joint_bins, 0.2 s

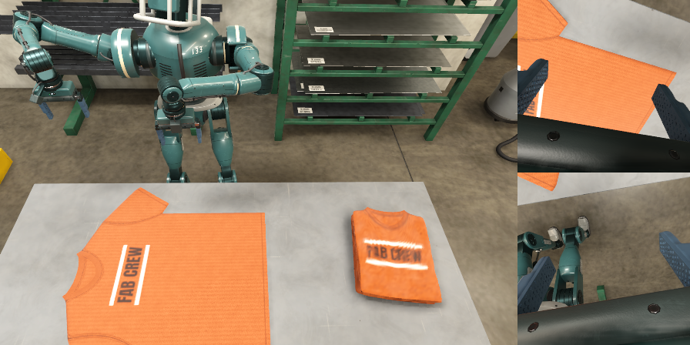R joints 3 112 14 115 118 -95 29, 333 -386 1182, 0 0 -100, 0 -100 0, 110. L joints 104 12 -84 82 -78 101 -108, 458 -3 1155, 0 0 -100, 0 100 0, 110. Torso joints 455. Base. Camera 1258 153 1974, -61 9 -79, 10 99 3

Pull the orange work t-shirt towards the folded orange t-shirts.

128 129 129 129 129 128 129 255 128 129 128 129 128 128 128 255 128 148 113 116
